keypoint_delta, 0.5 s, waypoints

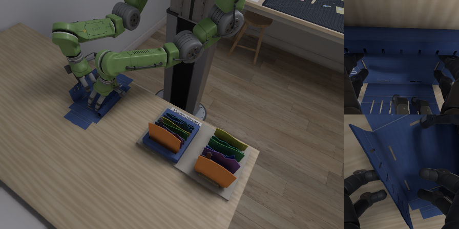R -330 709 629, 4 100 0, 64 -2 -77, 48, tips 18 -32 130, 18 32 130, -18 32 130, -18 -32 130. L -257 732 586, -30 94 17, -49 0 -87, 117, tips 18 66 146, 18 -67 146, -18 -66 147, -18 66 147. Base. Camera 1574, 5 82 56, 100 -6 0

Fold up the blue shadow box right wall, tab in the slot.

R454535519508497515493503515t500500501i500500500r500500500 L501510500508499515493499488t500499501i500511503m500500499r500500500 B500500500
